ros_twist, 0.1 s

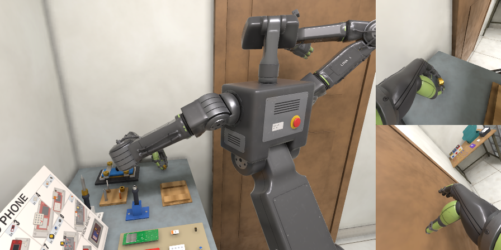R 216 -383 585, 82 -55 -14, -57 -80 -20, 96, tips 15 -12 123, 21 106 124, 4 106 125, -13 107 122, -28 104 102. L 421 247 24, -37 -26 -89, -58 82 0, 10, tips 15 -30 124, 15 -65 125, 6 -44 64, -9 -41 57, -21 -41 52. Base. Camera -529 609 578, 84 -45 -32, -48 -88 -2

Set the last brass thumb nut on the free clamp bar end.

right_twist: {linear: {x: -0.003, y: 0.001, z: 0.001}, angular: {x: 0.00, y: 0.00, z: 0.00}}
right_gripper: {position: 0.096}
right_thumb: {thumb_x: 0.000, thumb_y: 0.000, thumb_z: 0.000}
right_index: {index_x: 0.000, index_y: 0.000, index_z: 0.000}
right_middle: {middle_x: 0.000, middle_y: 0.000, middle_z: 0.000}
right_ring: {ring_x: 0.000, ring_y: 0.000, ring_z: 0.000}
right_little: {little_x: 0.000, little_y: 0.000, little_z: 0.000}
left_twist: {linear: {x: -0.003, y: 0.003, z: 0.004}, angular: {x: 0.39, y: -0.43, z: 0.03}}
left_gripper: {position: 0.000}
left_thumb: {thumb_x: 0.000, thumb_y: 0.000, thumb_z: 0.000}
left_index: {index_x: 0.000, index_y: 0.000, index_z: 0.000}
left_middle: {middle_x: 0.001, middle_y: -0.010, middle_z: -0.015}
left_ring: {ring_x: -0.009, ring_y: -0.007, ring_z: -0.007}
left_little: {little_x: 0.000, little_y: 0.000, little_z: 0.000}
cmd_vel: {linear: {x: 0.000, y: 0.000}, angular: {z: 0.00}}
